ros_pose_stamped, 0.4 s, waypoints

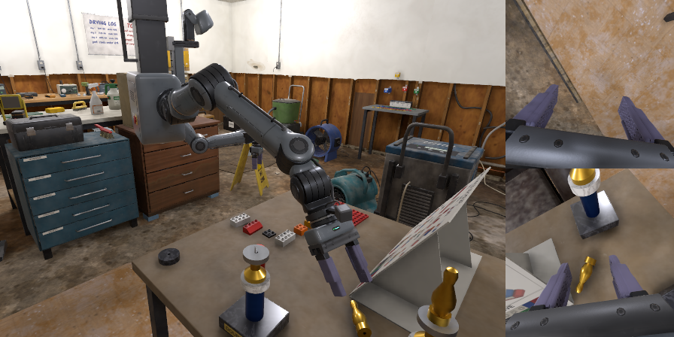R 174 -989 916, 8 -63 -77, -100 -3 -8, 59. L 607 205 724, 1 0 -100, -71 -70 0, 94. Base. Camera -221 -1316 1323, 44 83 -34, 89 -46 1
right_pose: {position: {x: 0.1741, y: -0.9894, z: 0.9162}, orientation: {x: 0.664, y: -0.667, z: 0.268, w: 0.207}}
right_gripper: {position: 0.0594}
left_pose: {position: {x: 0.6072, y: 0.2047, z: 0.7243}, orientation: {x: 0.922, y: -0.386, z: 0.004, w: 0.001}}
left_gripper: {position: 0.0940}
base: {forward: 0.0000, left: 0.0000, turn_left: 0.000}

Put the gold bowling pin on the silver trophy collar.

right_pose: {position: {x: 0.1938, y: -0.9918, z: 0.8884}, orientation: {x: 0.664, y: -0.664, z: 0.272, w: 0.208}}
left_pose: {position: {x: 0.6071, y: 0.2049, z: 0.7252}, orientation: {x: 0.922, y: -0.386, z: 0.004, w: 0.001}}
